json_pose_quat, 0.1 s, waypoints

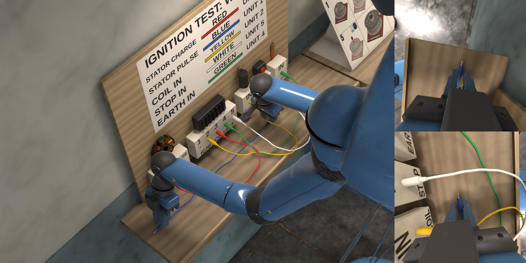R 567 -152 892, 11 -27 -96, -99 -2 -11, 18. L 573 365 890, 0 28 -96, 100 0 0, 18. Base. Camera -299 869 2397, 51 -41 -75, -73 -67 -12
{"right": {"position": [0.567, -0.152, 0.892], "rotation": [0.059, 0.701, -0.698, 0.136], "gripper": 0.018}, "left": {"position": [0.573, 0.365, 0.890], "rotation": [0.100, -0.701, -0.699, -0.100], "gripper": 0.018}, "base": [0.000, 0.000, 0.000]}

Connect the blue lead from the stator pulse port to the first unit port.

{"right": {"position": [0.568, -0.147, 0.888], "rotation": [0.087, 0.707, -0.694, 0.110]}, "left": {"position": [0.573, 0.365, 0.886], "rotation": [0.101, -0.704, -0.697, -0.097]}}
